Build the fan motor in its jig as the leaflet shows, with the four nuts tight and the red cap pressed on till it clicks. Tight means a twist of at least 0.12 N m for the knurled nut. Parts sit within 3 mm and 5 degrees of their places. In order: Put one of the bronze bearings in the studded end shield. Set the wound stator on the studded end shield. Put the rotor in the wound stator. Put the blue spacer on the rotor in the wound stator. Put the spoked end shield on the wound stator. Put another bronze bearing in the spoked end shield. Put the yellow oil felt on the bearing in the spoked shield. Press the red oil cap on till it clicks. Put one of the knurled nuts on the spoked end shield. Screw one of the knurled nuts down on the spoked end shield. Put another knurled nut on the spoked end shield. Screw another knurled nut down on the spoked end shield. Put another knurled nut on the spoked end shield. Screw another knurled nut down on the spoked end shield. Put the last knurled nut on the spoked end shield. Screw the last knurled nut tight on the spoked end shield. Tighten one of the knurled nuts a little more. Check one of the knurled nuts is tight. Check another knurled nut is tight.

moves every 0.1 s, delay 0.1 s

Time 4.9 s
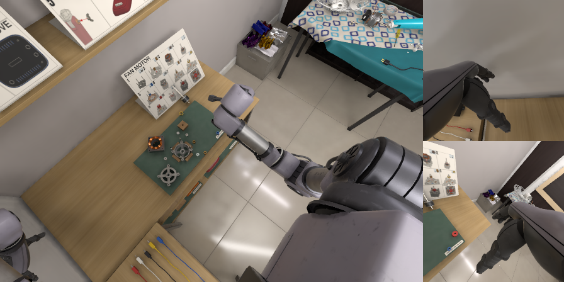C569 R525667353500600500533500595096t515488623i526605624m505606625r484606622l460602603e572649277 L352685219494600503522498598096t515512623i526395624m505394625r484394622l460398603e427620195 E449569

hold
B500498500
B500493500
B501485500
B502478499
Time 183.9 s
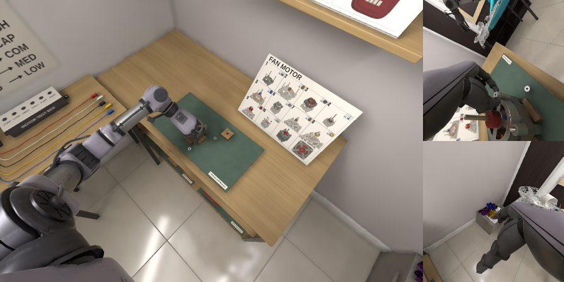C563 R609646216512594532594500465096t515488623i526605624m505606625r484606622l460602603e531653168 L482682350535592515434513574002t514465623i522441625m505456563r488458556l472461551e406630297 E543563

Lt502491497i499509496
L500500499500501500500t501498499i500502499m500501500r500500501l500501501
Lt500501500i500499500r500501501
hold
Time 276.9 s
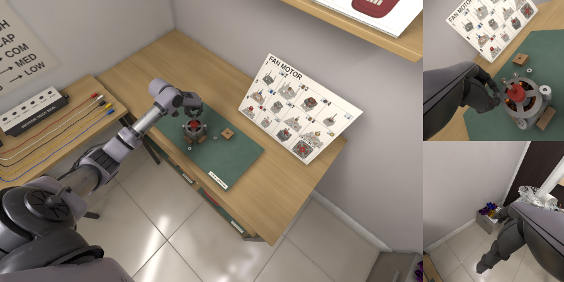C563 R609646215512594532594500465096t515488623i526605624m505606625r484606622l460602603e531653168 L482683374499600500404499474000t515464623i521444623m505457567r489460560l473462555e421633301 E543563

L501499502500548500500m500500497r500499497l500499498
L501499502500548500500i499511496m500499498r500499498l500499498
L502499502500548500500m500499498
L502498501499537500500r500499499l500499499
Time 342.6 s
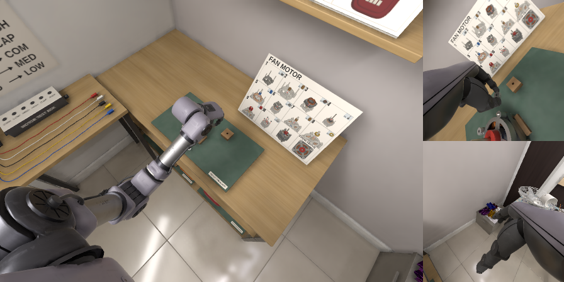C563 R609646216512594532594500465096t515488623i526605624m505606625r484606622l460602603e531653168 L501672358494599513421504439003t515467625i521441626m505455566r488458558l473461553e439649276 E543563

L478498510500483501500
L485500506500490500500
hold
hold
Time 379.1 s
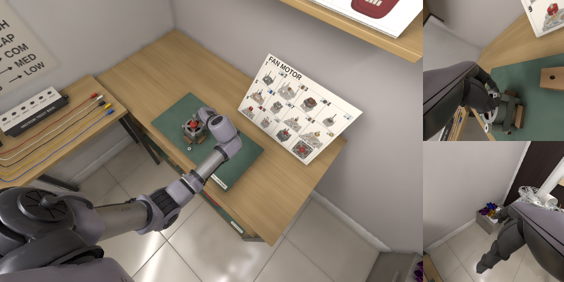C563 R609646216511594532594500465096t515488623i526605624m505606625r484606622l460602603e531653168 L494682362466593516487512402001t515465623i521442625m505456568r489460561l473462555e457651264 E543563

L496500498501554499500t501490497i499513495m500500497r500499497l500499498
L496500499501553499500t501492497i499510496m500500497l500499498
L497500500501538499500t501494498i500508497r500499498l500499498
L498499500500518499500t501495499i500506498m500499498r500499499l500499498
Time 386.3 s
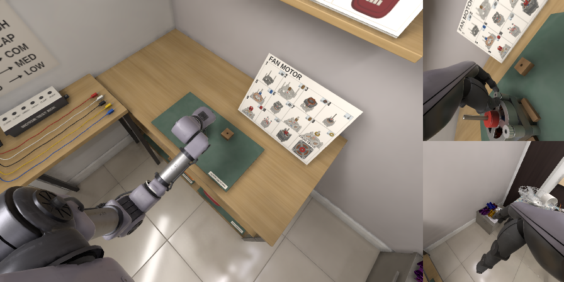C563 R609646216511594532594500465096t515488623i526605624m505606625r484606622l460602603e532653168 L493682362486592536422512438001t514465623i522441625m505457567r489460559l473462554e438652265 E543563

Lt503487496i499515494m500500497r500499498l500499498
L500499500500501499500t503488496i499514495m500499498r500499498
Lt503489497i499511496l500499499
Lt502491498i499509497m500499499r500499499l500499499
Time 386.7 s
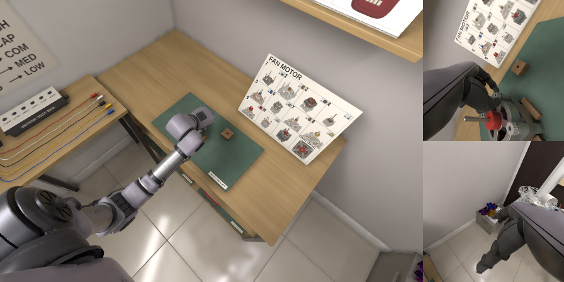C563 R609646216512594532594500465096t515488623i526605624m505606625r484606622l460602603e531653168 L493682362490592537418513445002t514466624i521442625m505456564r488458556l473461552e432651267 E543563

Lt501496499i500505498
L500500500500501500500t499500500i500501500m500501500r500501501l500501500
Lt500501500i500500499m500501501r500501501l500501501
L500500500499499500500i500499500
L501500500499486500500t500501500
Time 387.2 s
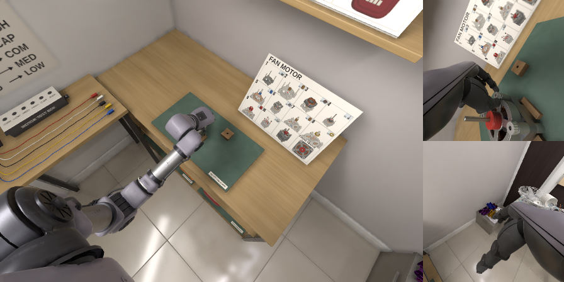C563 R609646216512594532594500465096t515488623i526605624m505606625r484606622l460602603e531653168 L493682362490593536418513445004t514467624i522440625m505456564r488459557l473461552e432651267 E543563

L502500501500465500500t500502500i500499500
L503501500500451500500t500503500i500498500
L504501501500447501500i500498500
L502501502500446501500t501503500
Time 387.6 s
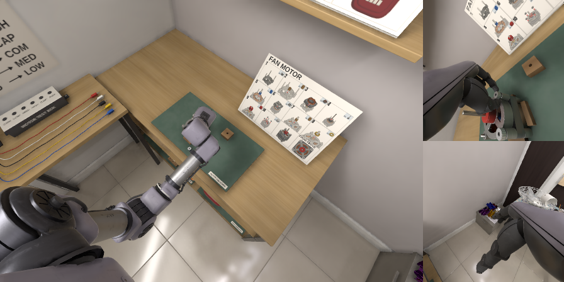C563 R609646215512594532594500465096t515488623i526605624m505606625r484606622l460602603e531653168 L493682362471593523466512407007t512469624i522437626m505456564r488459557l473461552e452652263 E543563

L503500502501445501500m500500501r500500501l500500501
L503500501500446501500t503503500
L501499503500445501500t501501500m500500505r500501505l500501504
L500499504500446501500i500499500m500500506r500501506l500501505
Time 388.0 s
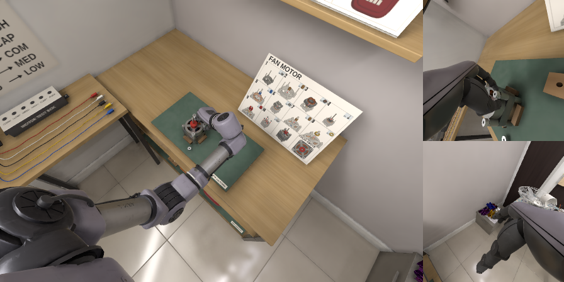C563 R609646215512594532594500465096t515488623i526605624m505606625r484606622l460602603e531653168 L493682362464593494546512412010t515472624i522437626m505456566r488459559l473462553e473642278 E543563

L500499503500448501500m500500506r500501506l500501505
L499498501499457501500t501498500i500503500m500500506r500500505l500500504
L497498500499478501500t501496500i500504500r500500503
L498499499
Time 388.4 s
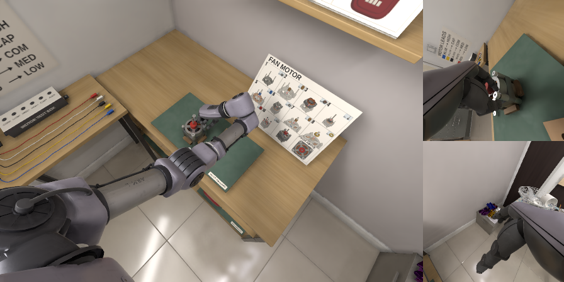C563 R609646216512594532594500465096t515488623i526605624m505606625r484606622l460602603e531653168 L494682362472593475586513451007t515470624i522439626m505457574r489460566l473462559e484626294 E543563

L499501498499501500500t500497500
L501501500500512500500t500499500i500503499
L502501499500531500500t500493498i499509497m500500498r500500498l500500498
L501501496500546500500t501487496i499514495m500500497r500500497
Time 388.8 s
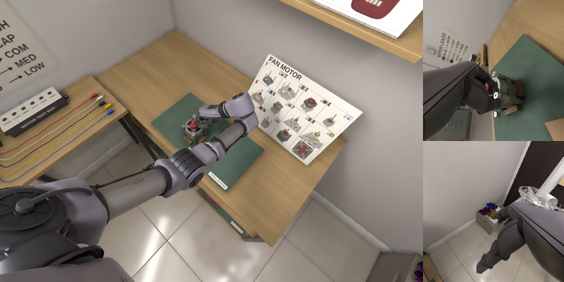C563 R609646216512594532594500465096t515488623i526605624m505606625r484606622l460602603e531653168 L494682362468593481574512434004t515468624i521442625m505457574r489460566l473462559e481633288 E543563

L500501495500552500500t502485495i499515494m500500497l500500497
L499500496501553500500i499516494m500500497r500500497
L498500496501555500500t502486496m500500497r500500497l500500498
L497500496501554500500m500500497l500500498
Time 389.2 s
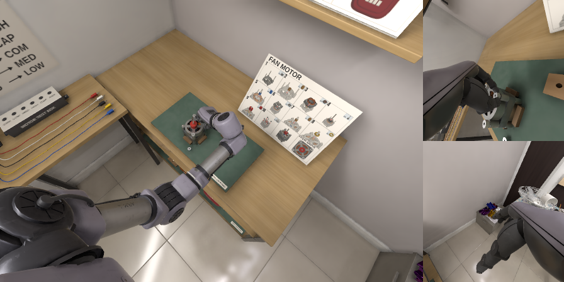C563 R609646216511594532594500465096t515488623i526605624m505606625r484606622l460602603e531653168 L494682362464593510505512401001t515466623i521442625m505456570r489460562l473462556e464648268 E543563

L496500497501554500500t502487496m500500497r500500497l500500498
L496500498501554500500t502489497i499513495m500500497l500499498
L496500499501552500500t501491497i499511496m500500497r500499497l500499498
L496500500500545499500t501494498i499509497m500500497l500499498
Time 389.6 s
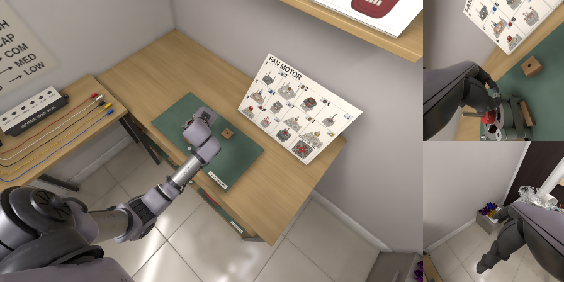C563 R609646215511594532594500465096t515488623i526605624m505606625r484606622l460602603e531653168 L494682361481592533433512427002t515466624i521442625m505456566r488459558l473461553e441652263 E543563

L497500500500527499500i499508497r500499498l500499498
Lt501495498m500499498r500499499
L500500501r500499499l500499499
Lt500493498i499509496m500499499r500499499
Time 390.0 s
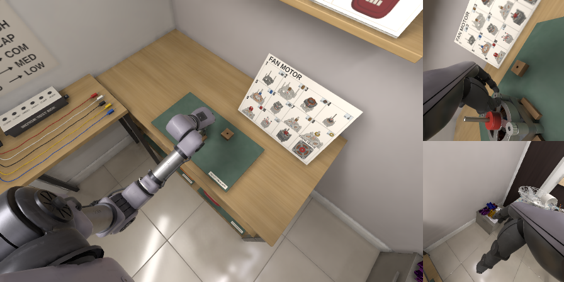C563 R609646216512594532594500465096t515488623i526605624m505606625r484606622l460602603e531653168 L494682361490592537418513445003t515466623i521442625m505456563r488458557l472460552e432651267 E543563

Lt501488497i499513495
Lt501486496i499515494
Lt502486495
Lt501489497i499512496
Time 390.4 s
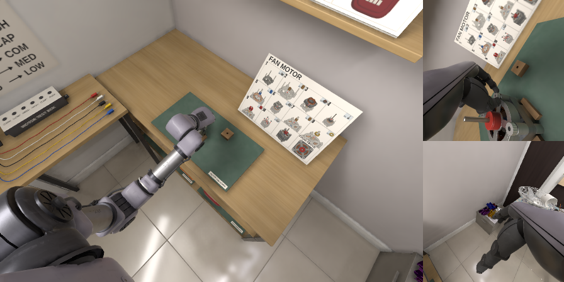C563 R609646215512594532594500465096t515488623i526605624m505606625r484606622l460602603e531653168 L494682362490593536418513445002t515466624i521443625m505455563r488457556l472460551e432651267 E543563

L499500501500501500500t501497499i500504499
Lt500501500i500499500
hold
L500500501500496500500t500501500i500499499
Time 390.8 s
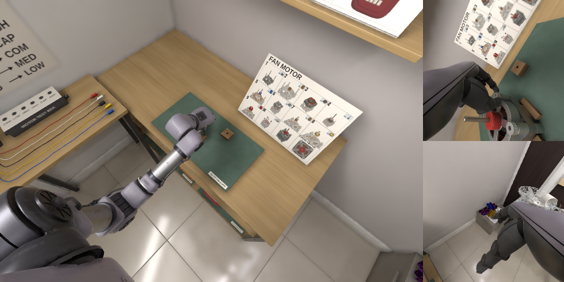C563 R609646216512594532594500465096t515488623i526605624m505606625r484606622l460602603e531653168 L494682362491593537417513445005t515467624i522441626m505455563r488457556l472460551e431651267 E543563

L500500502500478500500t500501500
L501501502500458500500t500503500i500498500
L504501500500449500500t500502500
L504501500500446501500
